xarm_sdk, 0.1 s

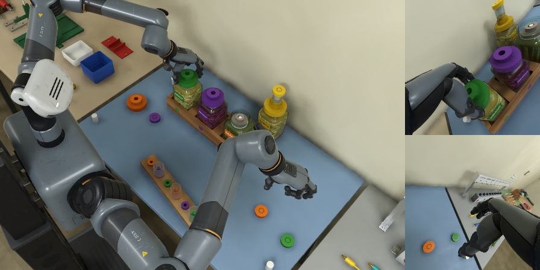R 499 -420 251, -1 0 -100, 71 -70 -1, 85, tips 17 -4 124, 28 97 125, 6 98 124, -13 40 66. L 561 140 169, 0 0 -100, -99 14 0, 70, tips 17 -4 124, 27 -90 125, 6 -91 125, -13 -42 57. Base. Camera -2 -706 1207, 36 47 -81, 81 -59 1
right.set_servo_cartesian([499.3, -419.8, 251.0, -179.5, 0.6, 45.5])
right.set_gripper_position(755)
right.move_thumb(16.8, -4.2, 123.6)
right.move_index(28.2, 97.4, 125.2)
right.move_middle(5.6, 97.7, 124.4)
right.move_ring(-13.1, 40.2, 66.4)
left.set_servo_cartesian([561.3, 140.4, 168.9, 179.9, 0.1, -97.8])
left.set_gripper_position(617)
left.move_thumb(16.6, -3.9, 123.7)
left.move_index(27.5, -89.6, 125.1)
left.move_middle(5.6, -90.5, 124.7)
left.move_ring(-13.5, -42.2, 56.8)
base.move(0.0, 0.0, 0.0)

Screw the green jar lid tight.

right.set_servo_cartesian([499.4, -420.5, 250.7, -179.5, 0.6, 45.5])
right.move_thumb(16.9, -4.2, 123.6)
right.move_index(27.8, 96.7, 125.2)
right.move_middle(5.6, 97.9, 124.4)
right.move_ring(-13.2, 40.0, 65.9)
left.set_servo_cartesian([562.8, 140.5, 168.9, 180.3, 0.0, -105.3])
left.set_gripper_position(486)
left.move_thumb(17.0, -17.2, 123.9)
left.move_index(27.5, -83.7, 125.5)
left.move_middle(5.6, -84.4, 124.4)
left.move_ring(-13.3, -41.4, 57.3)
